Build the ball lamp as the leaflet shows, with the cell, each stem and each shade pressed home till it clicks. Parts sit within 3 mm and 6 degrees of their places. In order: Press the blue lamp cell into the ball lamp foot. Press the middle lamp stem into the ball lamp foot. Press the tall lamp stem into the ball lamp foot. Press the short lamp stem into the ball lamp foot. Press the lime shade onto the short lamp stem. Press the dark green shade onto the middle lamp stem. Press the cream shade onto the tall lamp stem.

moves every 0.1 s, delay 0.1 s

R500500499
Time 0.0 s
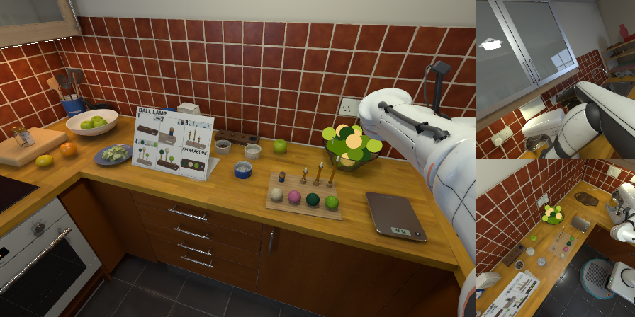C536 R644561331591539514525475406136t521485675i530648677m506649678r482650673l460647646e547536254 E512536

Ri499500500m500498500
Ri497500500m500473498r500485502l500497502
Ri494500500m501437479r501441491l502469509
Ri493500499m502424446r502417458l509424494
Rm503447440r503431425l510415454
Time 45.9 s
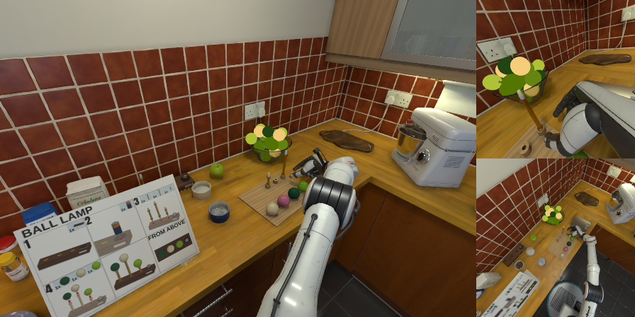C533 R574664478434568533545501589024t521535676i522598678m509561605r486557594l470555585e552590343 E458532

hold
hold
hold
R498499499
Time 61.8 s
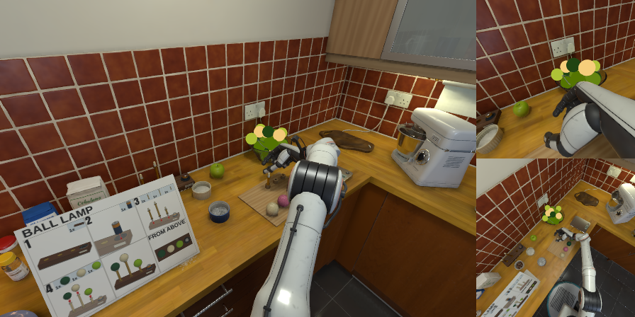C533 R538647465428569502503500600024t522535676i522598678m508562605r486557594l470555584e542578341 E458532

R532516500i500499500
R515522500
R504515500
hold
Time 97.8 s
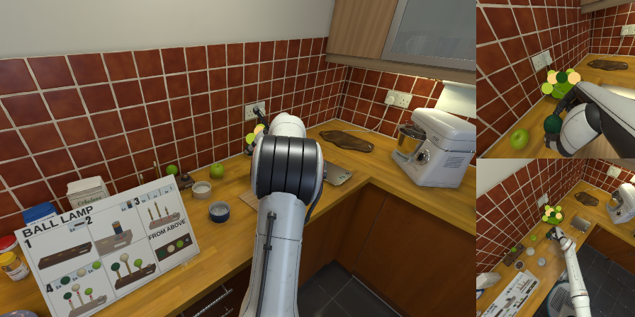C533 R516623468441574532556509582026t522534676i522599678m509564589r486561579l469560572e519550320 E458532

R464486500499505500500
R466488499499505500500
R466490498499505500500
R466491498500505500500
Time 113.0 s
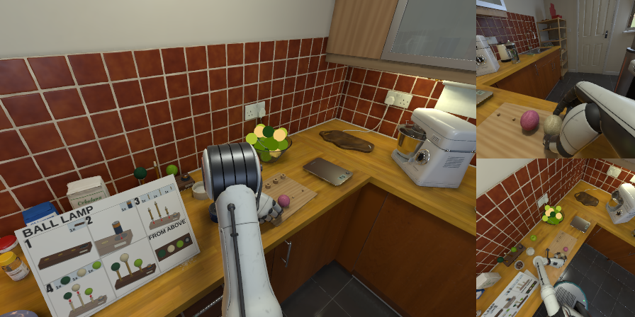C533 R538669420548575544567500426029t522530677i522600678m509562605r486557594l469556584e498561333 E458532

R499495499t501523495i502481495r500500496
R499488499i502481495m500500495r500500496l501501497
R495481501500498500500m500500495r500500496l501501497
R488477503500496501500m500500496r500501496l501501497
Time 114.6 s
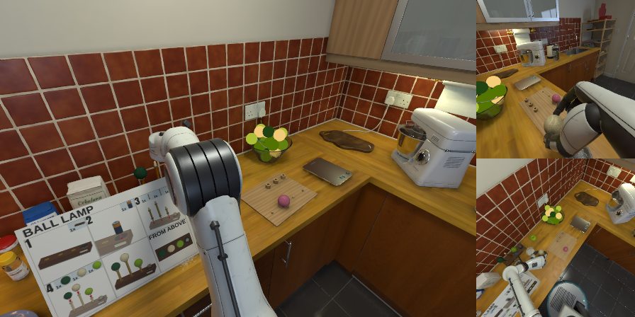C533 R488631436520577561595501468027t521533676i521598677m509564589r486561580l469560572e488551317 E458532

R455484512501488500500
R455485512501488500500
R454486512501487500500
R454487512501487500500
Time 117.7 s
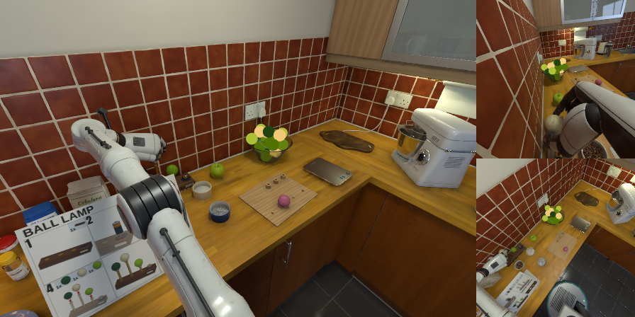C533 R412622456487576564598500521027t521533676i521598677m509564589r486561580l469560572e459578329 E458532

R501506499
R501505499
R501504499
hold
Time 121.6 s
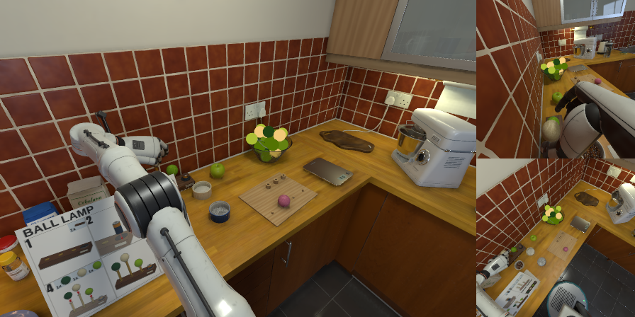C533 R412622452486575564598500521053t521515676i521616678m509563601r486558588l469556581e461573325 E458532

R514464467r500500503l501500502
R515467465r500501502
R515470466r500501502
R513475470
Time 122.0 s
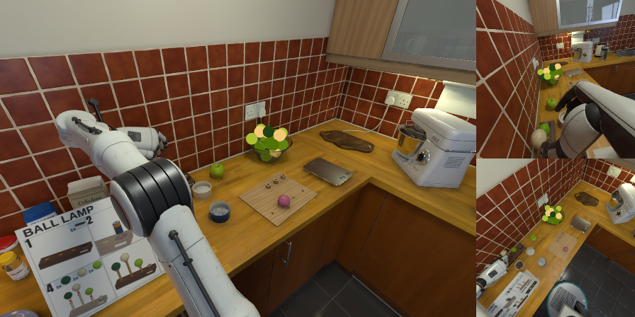C533 R417607439485575565598500522053t521515676i521617678m509562605r486556593l470556584e469559314 E458532

R508486483
R503495494
hold
hold
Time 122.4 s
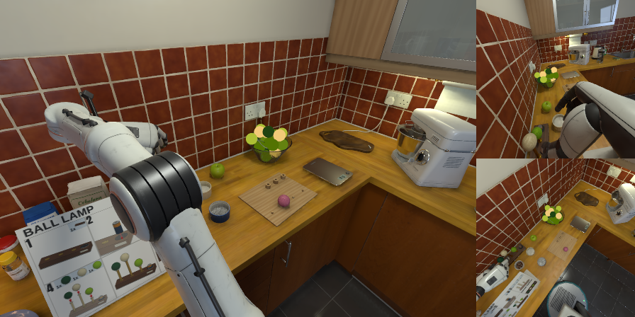C532 R420600431486575564598500522053t521515676i521617678m509562605r486557594l470556584e473553308 E458532

hold
hold
hold
hold
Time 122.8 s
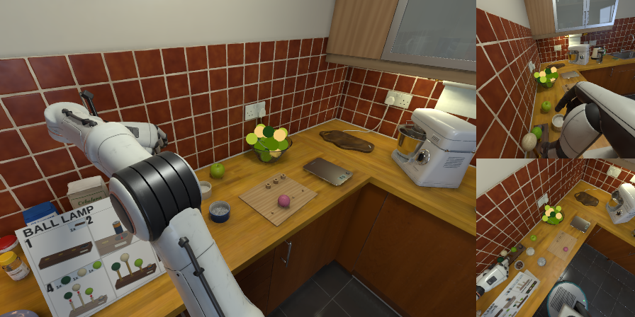C533 R420600431486575564598500521053t521515676i521617678m509562605r486557594l470556584e473553308 E458532

hold
hold
hold
hold
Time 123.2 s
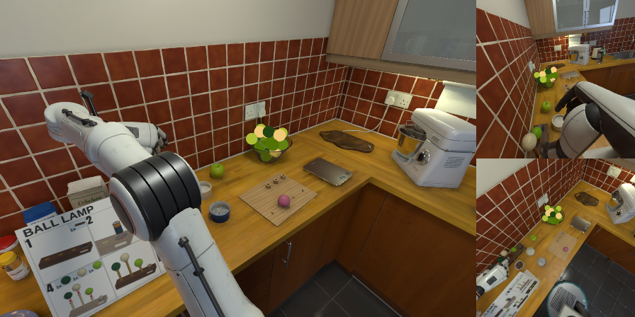C533 R420600431486575564598500521053t521515676i521617678m509562605r486557594l470556584e473553308 E458532

done
